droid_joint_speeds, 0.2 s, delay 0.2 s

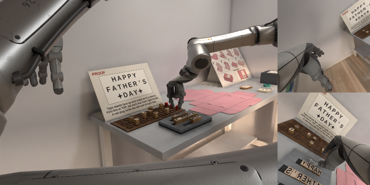R joints 92 64 -89 90 -107 59 -120, 711 -234 65, -1 0 -100, 99 -10 -1, 10, tips 16 32 134, 17 69 135, 7 47 79, -11 44 71. L joints 61 71 -17 122 76 -106 54, 584 336 280, 0 0 -100, -100 0 0, 104, tips 9 10 133, 25 -112 135, 6 -113 135, -11 -113 131. Torso joints 555. Base. Camera 142 495 364, 72 -65 -25, -68 -73 -5

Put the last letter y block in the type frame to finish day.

[-0.08, -0.11, 0.04, -0.33, 0.14, -0.11, -0.33, 0.90, 0.000, 0.000, 0.000, 0.000, 0.000, 0.000, 0.000, 0.000, 0.000, 0.000, -0.005, 0.005, 0.00, 0.00, 0.01, 0.01, 0.00, 0.00, 0.00, 0.00, 0.000, 0.000, 0.000, 0.000, 0.000, 0.000, 0.000, 0.000, 0.000, 0.000, 0.000, 0.000, 0.000, 0.000, 0.000, 0.00]
